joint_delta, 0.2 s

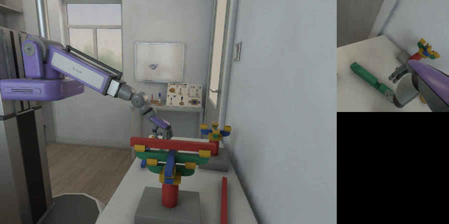R joints 11 66 22 6 -29 -9, 614 -80 806, 0 0 -100, 100 -10 0, 25, tips 15 27 122, 24 68 123, 6 68 123, -9 32 78, -18 32 70. Torso joints 711. Base. Camera 593 -934 1149, 5 97 -23, 100 -4 4

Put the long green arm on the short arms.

R496498502495503508499t500500500i500500500m500500500r500500500l500500500 B500500500
